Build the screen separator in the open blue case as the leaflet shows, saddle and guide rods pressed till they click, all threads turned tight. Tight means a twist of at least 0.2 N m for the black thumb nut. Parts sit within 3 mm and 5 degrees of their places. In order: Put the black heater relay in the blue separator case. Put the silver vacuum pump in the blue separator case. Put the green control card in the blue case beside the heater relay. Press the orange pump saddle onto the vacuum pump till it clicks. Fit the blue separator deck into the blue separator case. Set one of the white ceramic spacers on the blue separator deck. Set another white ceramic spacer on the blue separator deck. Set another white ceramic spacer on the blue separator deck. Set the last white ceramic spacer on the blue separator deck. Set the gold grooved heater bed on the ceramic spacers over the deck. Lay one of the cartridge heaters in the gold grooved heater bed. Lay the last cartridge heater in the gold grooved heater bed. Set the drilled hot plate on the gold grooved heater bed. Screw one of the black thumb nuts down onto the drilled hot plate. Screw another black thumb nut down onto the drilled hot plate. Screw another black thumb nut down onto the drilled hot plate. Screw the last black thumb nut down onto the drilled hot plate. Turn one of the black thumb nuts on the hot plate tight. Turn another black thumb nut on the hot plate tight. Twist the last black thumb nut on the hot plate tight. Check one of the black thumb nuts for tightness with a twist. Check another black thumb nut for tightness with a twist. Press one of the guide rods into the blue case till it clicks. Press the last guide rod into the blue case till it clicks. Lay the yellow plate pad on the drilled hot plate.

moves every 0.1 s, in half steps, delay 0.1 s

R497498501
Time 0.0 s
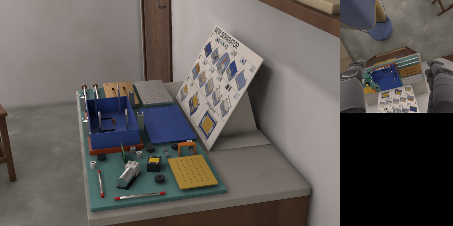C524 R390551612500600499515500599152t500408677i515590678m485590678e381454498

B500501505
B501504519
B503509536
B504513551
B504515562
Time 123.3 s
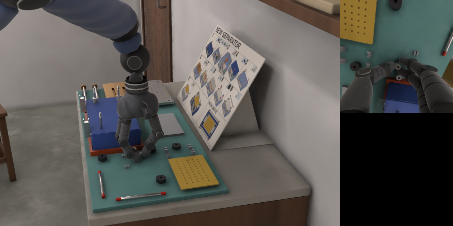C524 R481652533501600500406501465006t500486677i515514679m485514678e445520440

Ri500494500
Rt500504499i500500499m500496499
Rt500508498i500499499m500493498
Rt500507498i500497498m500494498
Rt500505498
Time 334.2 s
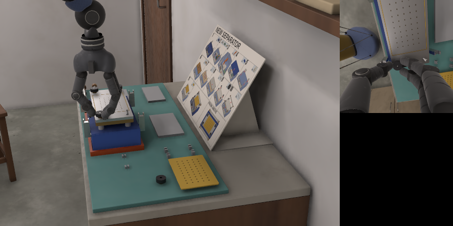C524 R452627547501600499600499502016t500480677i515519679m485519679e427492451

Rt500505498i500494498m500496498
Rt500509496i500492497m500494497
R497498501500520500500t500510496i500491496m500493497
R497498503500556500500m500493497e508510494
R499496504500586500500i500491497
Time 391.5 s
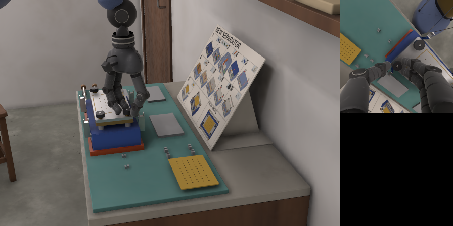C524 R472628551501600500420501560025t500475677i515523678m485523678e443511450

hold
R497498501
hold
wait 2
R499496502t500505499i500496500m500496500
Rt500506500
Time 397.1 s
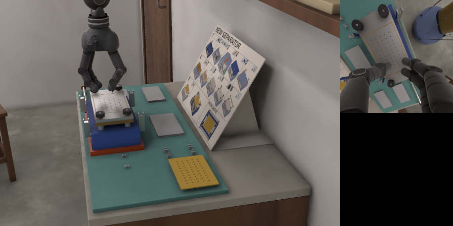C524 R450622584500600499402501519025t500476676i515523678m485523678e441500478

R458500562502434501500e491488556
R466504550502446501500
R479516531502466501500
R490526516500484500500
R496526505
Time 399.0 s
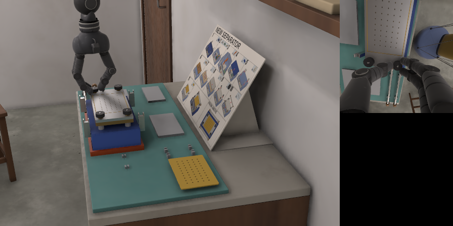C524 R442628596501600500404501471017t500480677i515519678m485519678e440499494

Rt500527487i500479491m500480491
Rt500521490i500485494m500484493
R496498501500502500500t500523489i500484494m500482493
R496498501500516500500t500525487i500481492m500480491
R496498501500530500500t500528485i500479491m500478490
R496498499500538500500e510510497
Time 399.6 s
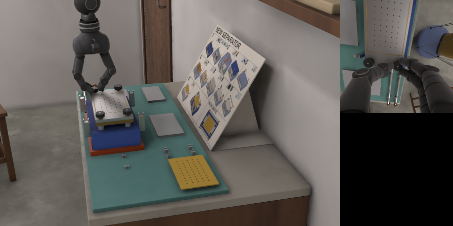C524 R442628596501600500403501475012t500483675i515516677m485517677e441500494

R496498499500536500500i500480491
R496498501500524500500
hold
hold
R496498501498522499500
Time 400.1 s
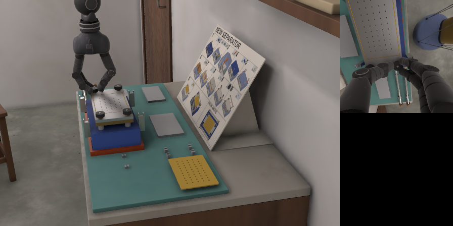C524 R442628596500600500400500497011t500483675i515516677m485517677e442501493

R496498499498540499500
R496498499500548500500e510514497
R496498499500550500500
R496498499500550500500
R496498501500548500500
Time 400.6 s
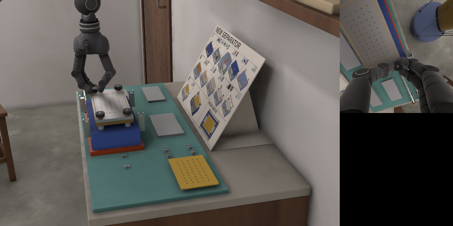C524 R442628596500600500404501527011t500483675i515516677m485517677e444503493

R496498501500532500500
hold
hold
Rt500522490i500485494m500482493
R496496501t500508497i500495498m500494498
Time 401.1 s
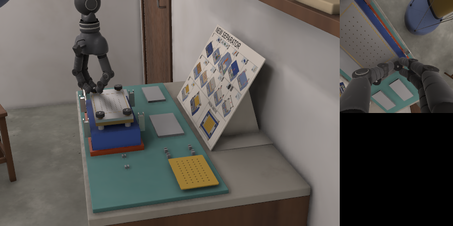C524 R442628596500600500412500547012t500482675i515516677m485518677e445505492

R496494501t500499500i500501500m500501500
Rt500498500i500502500m500502500
R497494501t500497500i500503500m500503500
Rt500497500i500504500m500503500
Rt500495500i500507501m500505500
Ri500507501m500504500
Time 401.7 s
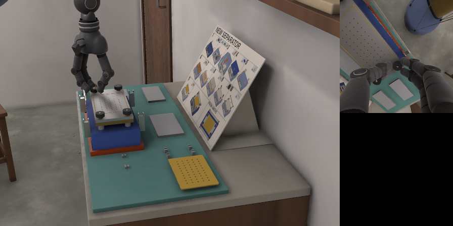C524 R442628596500600500412500547021t500478676i515520677m485522678e445505492

Rt500496500i500505501
hold
hold
hold
R497484501
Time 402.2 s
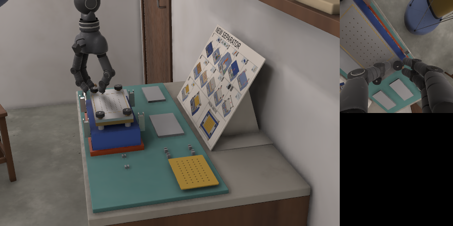C524 R442628596500600500412500548030t500473676i515525678m485525678e445505492

R498470499t500502500i500498500m500497500e487482495
R499468489498496499500t500505499i500496499m500496499
R503476472498490499500t500502500i500498500m500498500
R510488446500482500500t500507498i500494498m500495499
R517494426500476500500t500499501i500501501m500501501
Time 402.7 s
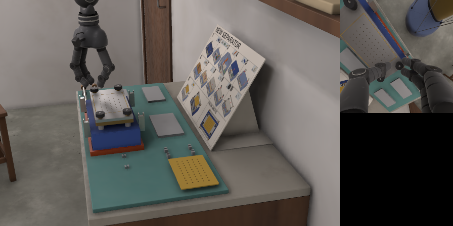C524 R443622591501600499410501543024t500476676i515523678m485523677e442501488

R520498412500472500500t500506499i500495499m500496499e490496414
R520498405500468500500t500497501i500502501m500502501e484496410
R520498405500468500500e483498407
R522498406498468499500t500496501
R521498408498470499500
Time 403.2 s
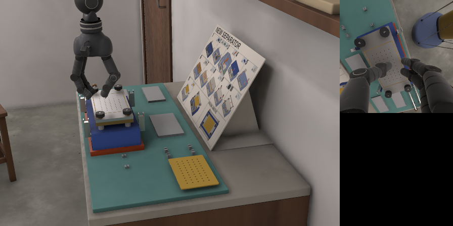C524 R449622567500600500402500517023t500477676i515522678m485522678e439500465

R519498415498472499500
R513502431498476499500e484506437
R509506448498482499500e486504455
R503516472498490499500
R501524490
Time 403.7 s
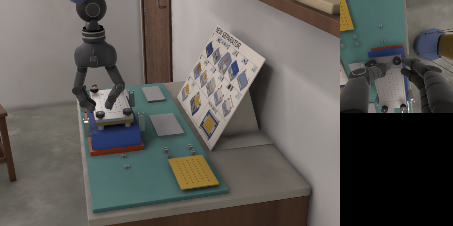C524 R453623548501600500400501496024t500476676i515522678m485523678e434501447

R501526498
R497518501
R497506501500500500500
R497500501
hold
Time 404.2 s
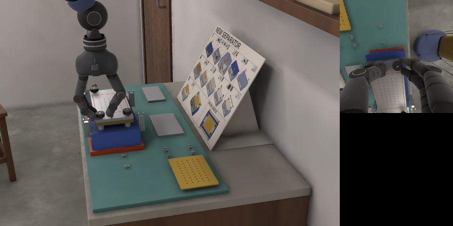C524 R453628547501600500400501495024t500476676i515522678m485523678e436504446

hold
R497498501
Rt500504500i500496500m500496500
R497496503500498500500m500495500
Rt500504500i500495500
Rt500504500i500495500m500495500
R499498502t500504500i500495500m500495500
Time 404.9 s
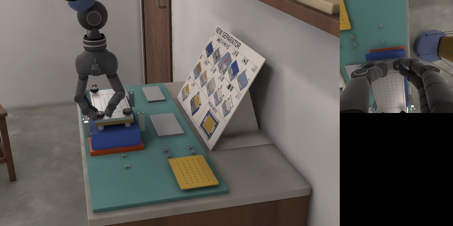C524 R453628548500600500400500494017t500479676i515518678m485519678e436504446

Rt500501500i500499500m500499500
Rt500511495i500491496m500491496
Rt500522489i500482492m500482492
R497498501500504500500t500530483i500475488m500475488
R497498501500516500500t500529485
R497498501498530499500
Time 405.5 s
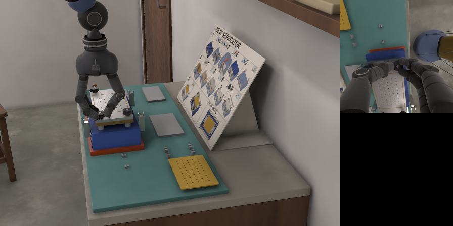C524 R454628548500600500400500495011t500483675i515516677m485516677e437504446

R497498501498536499500i500477490e504504499
R497498501500536500500
R497498501500524500500
hold
R497498501
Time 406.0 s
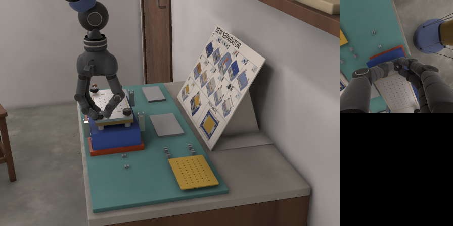C524 R454628547500600499402500522010t500483675i515515677m485516677e437505445

hold
R497498501501504498500
R497498501501520498500
R496498499501538498500e502506494
R496498499500546500500
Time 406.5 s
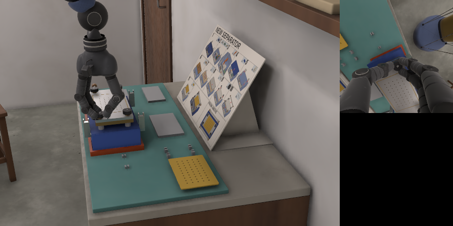C524 R453628547500600500405500531010t500483675i515515677m485516677e438506445

R496498501498548499500
R497498501498550499500
R496498501500546500500e502506494
R497498501500530500500
hold
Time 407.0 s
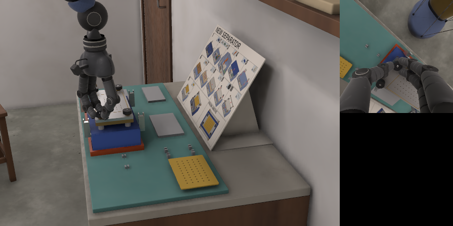C524 R453628547500600500425500566010t500483675i515515677m485516677e438507444

R497498501
hold
Rt500522490i500483493m500482493
R497496501t500508497i500494498m500494498
Rt500499500i500501500m500501500
R497494501t500498500i500502500m500502500
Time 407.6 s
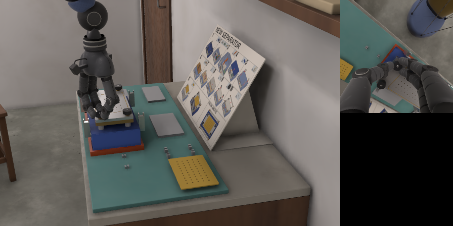C524 R453628547500600499426501568012t500482676i515515677m485517678e438507445

R497494501t500497500i500503500m500503500
R497494501t500496500i500504500m500503500
Rt500493500i500508500m500506500
Rt500495501i500508500m500506500
Ri500505500m500504500
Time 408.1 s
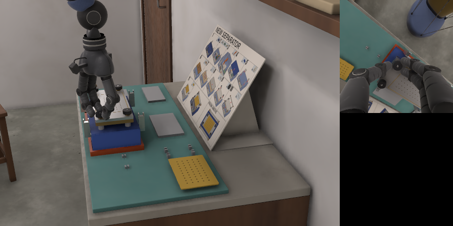C524 R453628547500600499427501568024t500475676i515522678m485522678e438506444

R497498501500494500500i500501500m500501500
R497496503500460500500t500504499i500495499m500495499
R498496506500422500500t500502500i500498500m500498500e496494499
R498496506500404500500t500506498i500497499m500496499
R497496503500402500500t500500501i500501501m500500501e491488501
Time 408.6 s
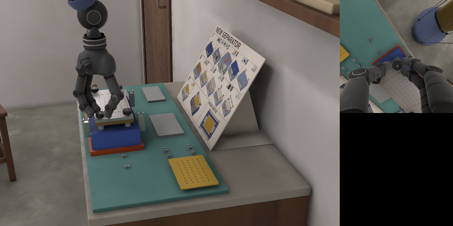C524 R453627547500600499407500537024t500476676i515523677m485522678e437506445

R497496503502400501500i500500501
R497498503502400501500e491488501
R499498502500400500500t500499500
R497496503501402498500
R497498503501402498500e491490501
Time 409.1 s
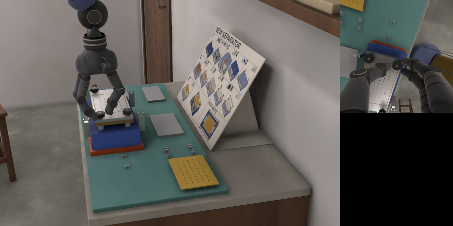C524 R453627548500600499414500449024t500476677i515523678m485523678e435502447

R497498503500400500500
R495498502500400500500e490488505
R495496502502400501500
R496496501500400500500e490486503
R497500501500412500500
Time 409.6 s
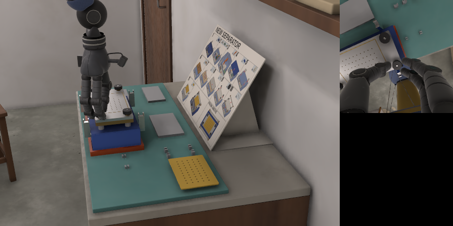C524 R453627548500600500487500401024t500476677i515523678m485523678e432498448

R496502505500448500500
R497504503
hold
R497498501t500505500i500495500m500494500
hold
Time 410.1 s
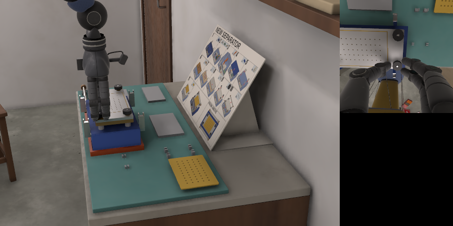C524 R453628548500600500519500402024t500476677i515523678m485523679e432497449

Rt500505500i500494500m500494500
Rt500502500i500494500m500494500
Ri500498499m500497499
Rt500514494i500490495m500489495
Rt500525488i500481492m500481491
Rt500532483i500476489m500476488
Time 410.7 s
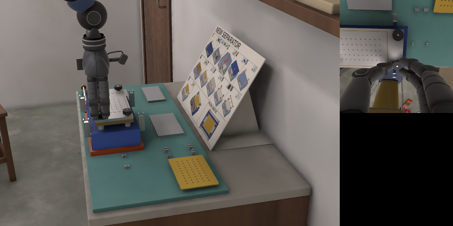C524 R453628548500600500518500402013t500481676i515516678m485516678e432497449

R499496502500504500500
R499498502500518500500e501502498
R499498502500532500500
R499498502500538500500m500476489
R499498502500534500500
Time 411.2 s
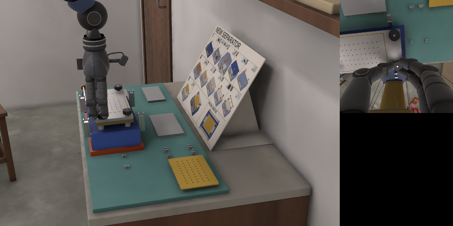C524 R453628548500600500503500400010t500483676i515515677m485515678e432497450

R499498502500522500500
hold
hold
R497498501501512498500
R497498501499524497500
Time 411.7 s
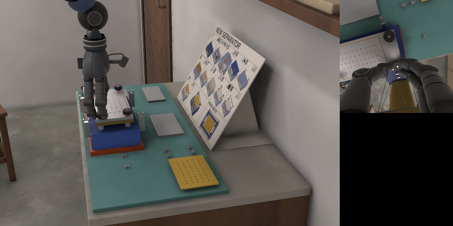C524 R453628548500600500491500400010t500482676i515515677m485516678e433498449

R497498501501530498500
R499498502500528500500e501504496
R497498501500518500500
R497498501i500480491
hold
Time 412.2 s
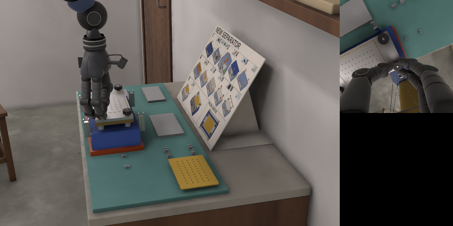C524 R453628548500600500472500404010t500482676i515514677m485516678e433498449

hold
Rt500516493i500489496m500487495
R497496501t500501500i500499500m500499500
R497494501t500499500i500501500m500501500
R497494501t500498500i500503500m500502500
Rt500497499i500504499m500503499
Rt500494500i500508500m500507500
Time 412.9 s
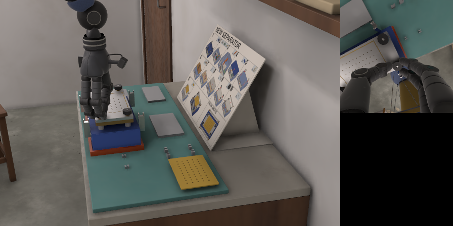C524 R453628548500600500472500404016t500479676i515517678m485519678e433498449

Rt500493500i500509500m500508500
Rt500496501i500508501m500505500
R497494501i500504501
R497482501i500501500
R498468506500502500500t500503500i500497500m500497500
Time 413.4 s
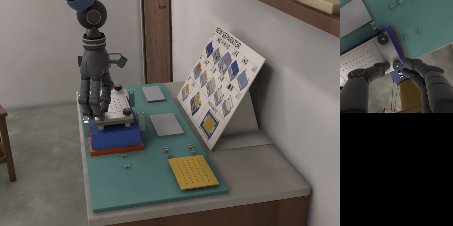C524 R453627548500600500471500404030t500473677i515526678m485526678e432498448

R500468519500504500500t500505498i500496499m500496499
R503478535500506500500t500502500i500497500m500498500
R508488562498512499500t500506498i500497499m500496499
R510496586498516499500t500511497i500493498m500493498e525498581
R512498601500518500500t500499501i500500501m500500501e527500594
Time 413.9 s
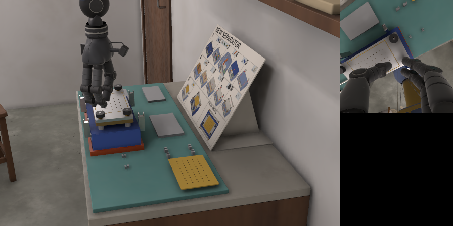C524 R454622557500600499465499406021t500478676i515522677m485522677e433496454

R510498605500520500500e525506593
R511498603500520500500e525512593
R513500604501520498500e521514592
R513498602503518499500m500501500e518514589
R509498596503518499500t500499500
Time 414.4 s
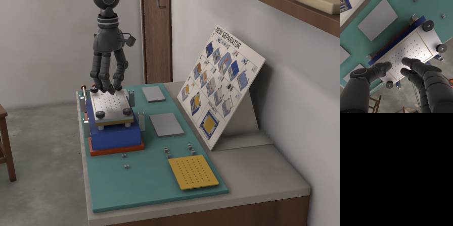C524 R458622584500600499449499414023t500476677i515523678m485522678e438497480

R508500581501516498500
R506504563501512498500
R501516539
R500526517502504501500
R498526506
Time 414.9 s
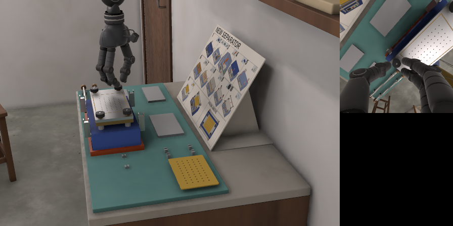C524 R460625601500600499440499420025t500476677i515523678m485523678e441500498

R497518503501500498500
R497508503
hold
hold
hold
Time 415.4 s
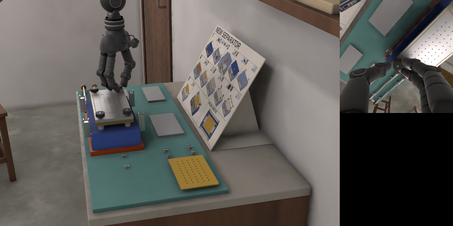C524 R460628601500600499440500420025t500476677i515523678m485523678e443503499

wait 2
R498498499
Rt500505500i500495500m500495500
Rt500506500i500494500
Rm500495500
Rt500506500i500494500m500499500
